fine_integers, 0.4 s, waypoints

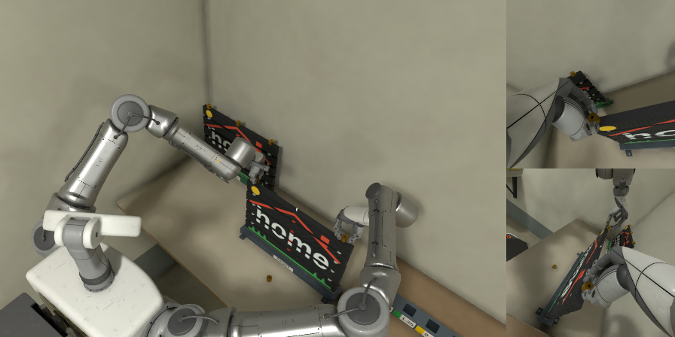R 640 -401 337, 0 1 -100, 13 99 1, 12, tips 16 36 135, 26 64 136, 7 64 135, -11 46 60. L 691 -21 338, 0 0 -100, -98 -21 0, 12, tips 16 -36 134, 26 -65 135, 6 -63 135, -11 -47 60. Base. Camera -131 -519 1270, 62 39 -68, 56 -83 4
63963,-40056,33717,2071,31330,83,1178,1615,3617,13453,2583,6438,13554,685,6393,13509,-1081,4625,6025,69084,-2139,33771,24429,-19716,-3,1239,1613,-3558,13365,2572,-6534,13525,649,-6301,13517,-1129,-4691,6023,0,0,0

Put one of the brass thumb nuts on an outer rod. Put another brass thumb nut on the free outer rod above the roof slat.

63950,-40126,33204,2207,31305,41,0,1715,7117,11853,2129,4227,12542,585,4993,12809,-1077,4539,6071,69149,-2152,33324,24383,-19743,-98,0,1632,-6954,11833,2284,-4636,12737,607,-4745,12806,-1128,-4618,5993,-15,29,1
